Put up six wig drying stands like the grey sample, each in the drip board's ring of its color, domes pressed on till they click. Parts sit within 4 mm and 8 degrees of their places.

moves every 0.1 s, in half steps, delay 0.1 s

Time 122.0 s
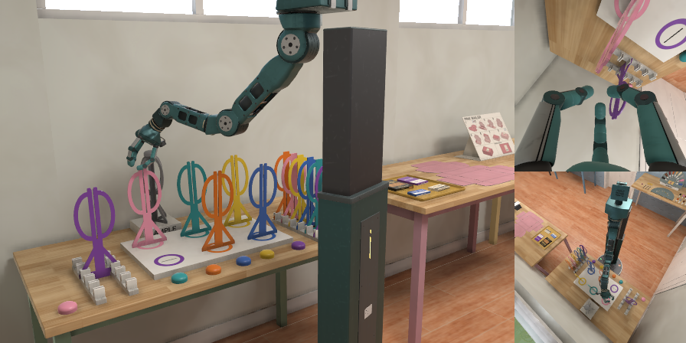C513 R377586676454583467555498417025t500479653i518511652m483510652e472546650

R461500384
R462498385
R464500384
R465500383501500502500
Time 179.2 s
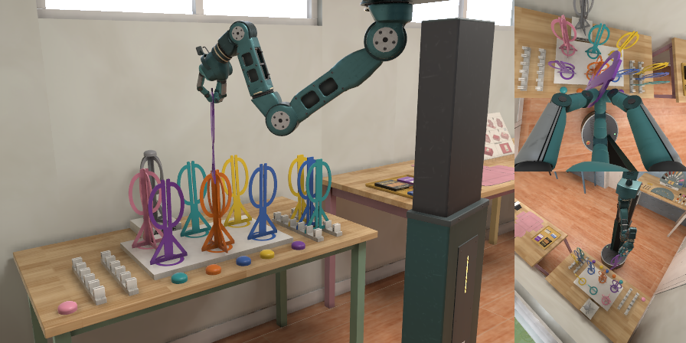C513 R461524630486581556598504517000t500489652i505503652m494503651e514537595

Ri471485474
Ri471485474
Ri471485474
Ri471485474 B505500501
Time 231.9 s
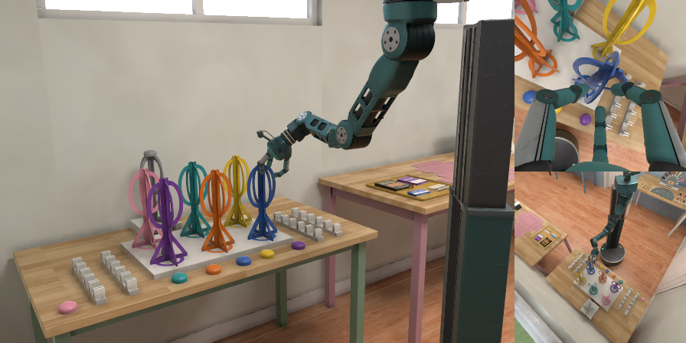C513 R506596693466581549582500557051t500465653i529517653m471517652e569554616

R573520461482508493500
R590540455476510489500m495503500
R600550452472512487500
R600552450470512489500
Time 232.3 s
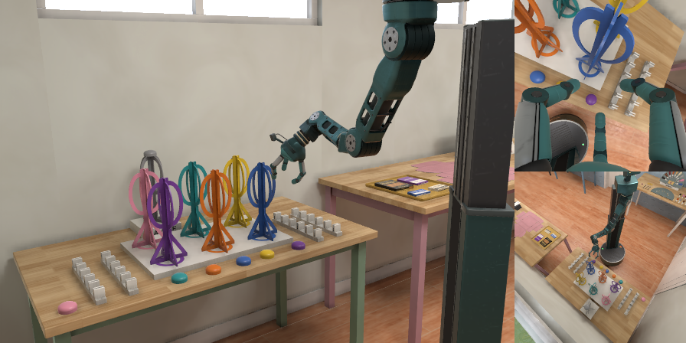C513 R523602684475589537586503551071t500456653i538522653m462522652e577559611

R602552448470512489500
R600550448472512489500
R590544453476512489500
R576538457480512489500
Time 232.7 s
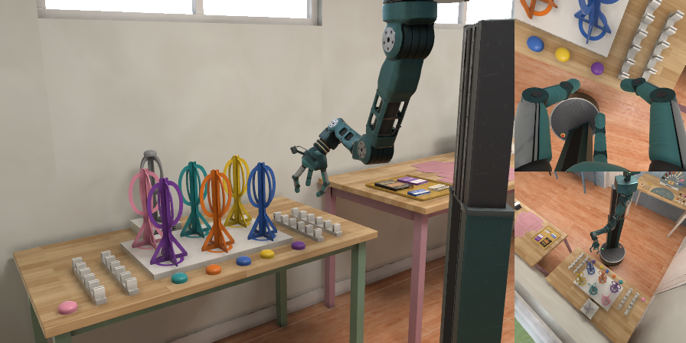C513 R544613673484597520590507542071t500456653i538522653m462522652e584563605

R555528468484510491500
R537522479488508492500
R518512489492504496500
R506506496
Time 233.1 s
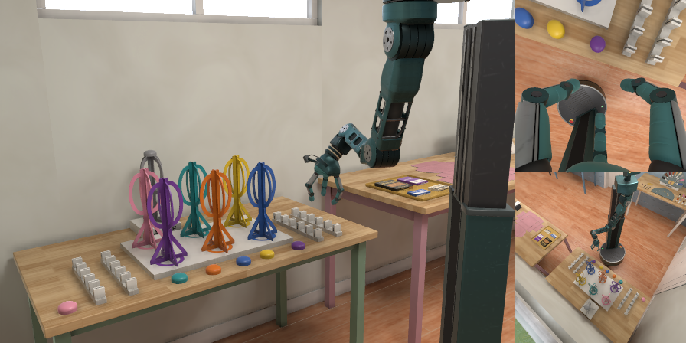C513 R552618668489599512593506536071t500456653i538522653m462522652e587565602

hold
hold
hold
B507500495
B521500488
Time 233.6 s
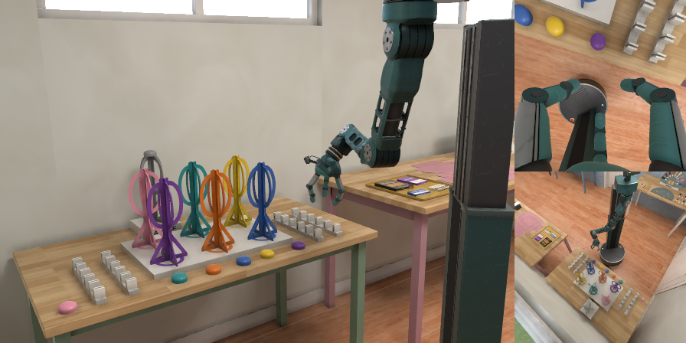C513 R552618668489599512593506537071t500456653i538522653m462522652e586565603

B537499478
B550499470
R490504505 B558498466
B560498466
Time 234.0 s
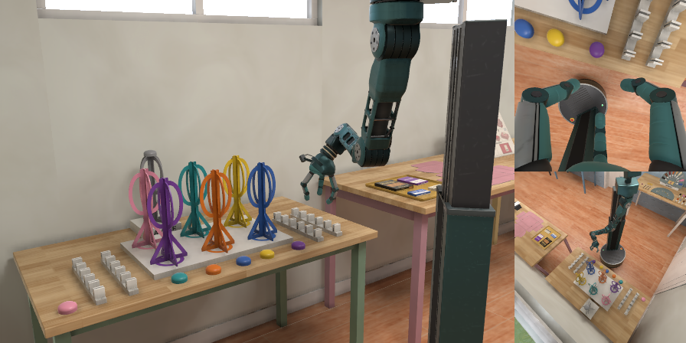C513 R544617675490599513595506531071t500456653i538522653m462522652e571565609

R500500502 B556498468
B547499474
B534499481
R506498497 B518500490
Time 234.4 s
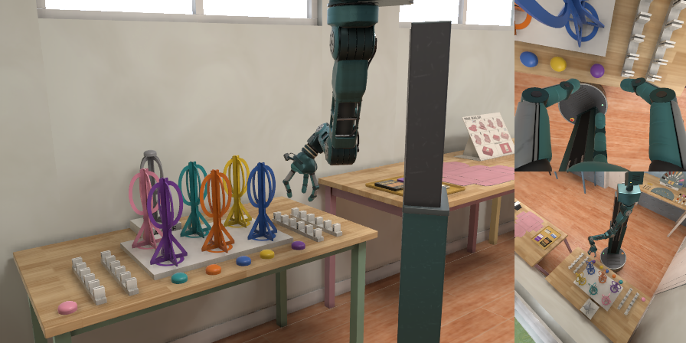C513 R531618686491599513597506523071t500456653i538522653m462522652e555564616

hold
hold
hold
hold
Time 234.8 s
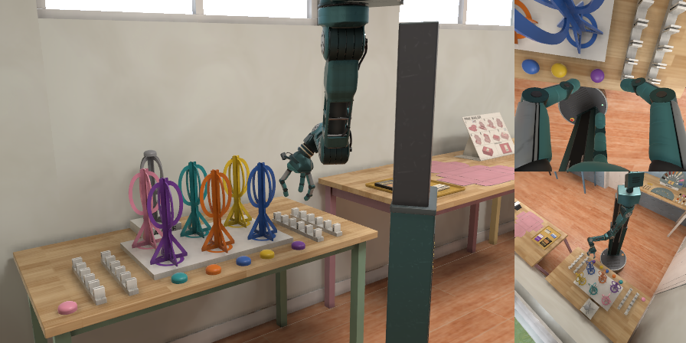C513 R531618687491599513598506521071t500456653i538522653m462522652e554565617

hold
hold
R498506500
R502514500e500516500
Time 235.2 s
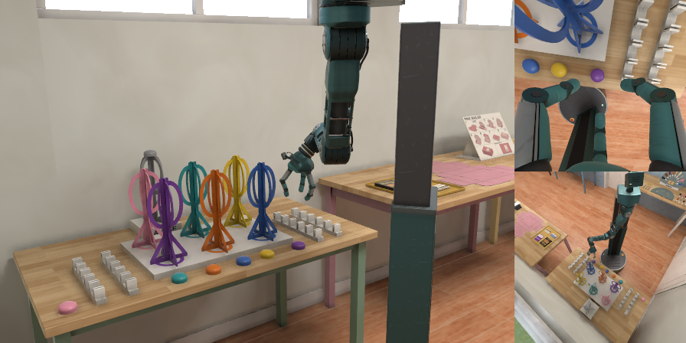C513 R530618687491599513598506521071t500456653i538522653m462522652e554565617

R502528500e500532500
R502544500e500544500
R498554500e500544500
R498554500e500544500
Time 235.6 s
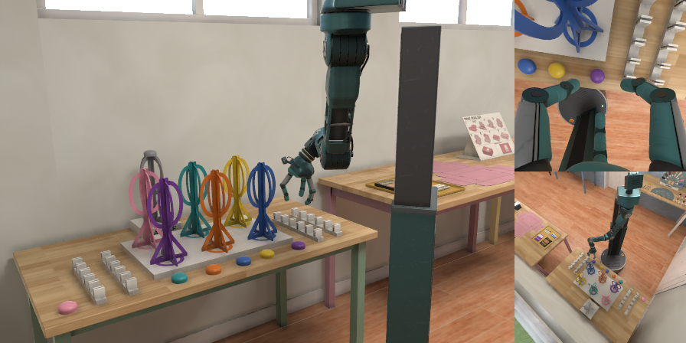C513 R531625687491599513597506522071t500456653i538522653m462522652e554572617

R500548500e500544500
R502542500e500544500
R502540500e500544500
R500544500e500544500
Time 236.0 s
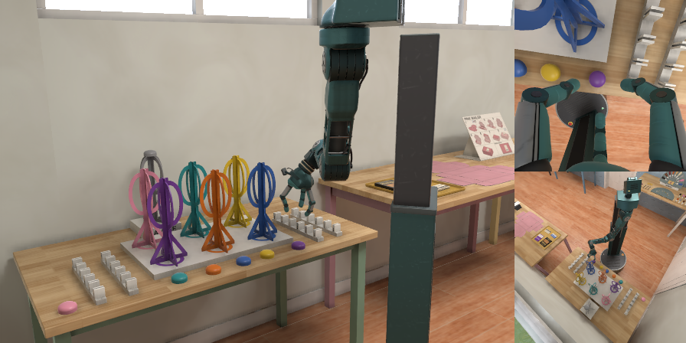C513 R531635687491599513597506522071t500456653i538522653m462522652e554581617

R498542500e500544500
R498544500e500544500
R500542500e500544500
R502542498e500544500
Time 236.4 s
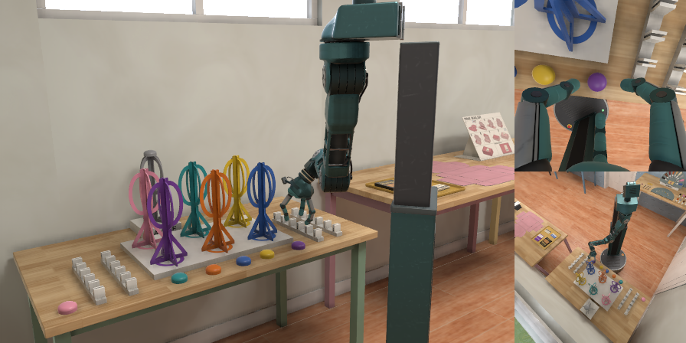C513 R530644687491599513597506521071t500456653i538522653m462522652e554590617

R502534500e500544500
R500522500e500534500
hold
hold
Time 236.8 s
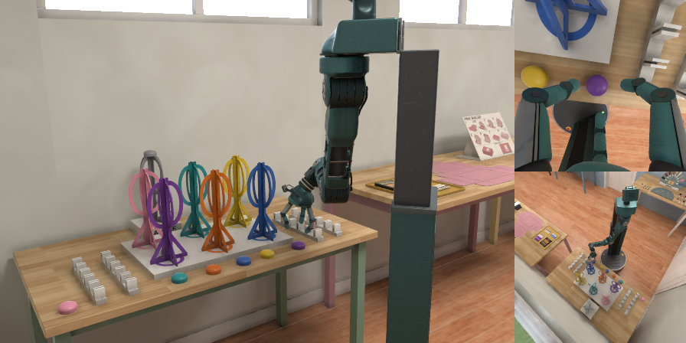C513 R531650687491599513598506521071t500456653i538522653m462522652e554597617

hold
hold
R497518496491498494500
R495534493481496485500
